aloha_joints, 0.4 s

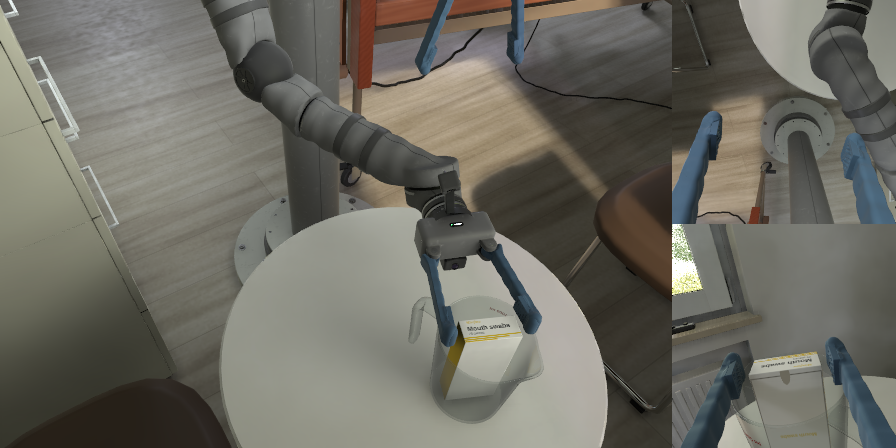R joints 28 1 -23 58 81 54 85, 771 -246 839, 89 -45 0, -45 -89 -1, 86. L joints 90 12 -87 93 127 -113 93, 491 -33 983, 0 0 -100, -42 -91 0, 124. Camera 933 -585 1385, -54 39 -74, 58 81 0
[1.569, 0.218, -1.525, 1.621, 2.220, -1.976, 1.620, 1.00, 0.488, 0.018, -0.407, 1.012, 1.418, 0.942, 1.486, 0.69]

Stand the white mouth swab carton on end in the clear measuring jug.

[1.569, 0.218, -1.525, 1.622, 2.220, -1.976, 1.620, 1.00, 0.466, 0.015, -0.393, 1.068, 1.437, 0.940, 1.436, 0.75]
